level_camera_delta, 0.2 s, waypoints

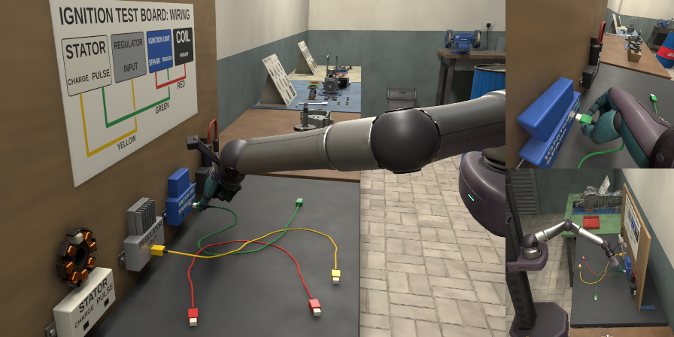R -120 444 1032, -49 86 15, 20 -5 98, 5, tips 16 33 124, 16 61 125, 7 45 63, -10 44 56, -22 42 50. Base. Camera 515, 0 32 95, 100 0 0

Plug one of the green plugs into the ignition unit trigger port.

R491500501500500500495t501507498i501492498m500500500r500500500l500500500 B500500500
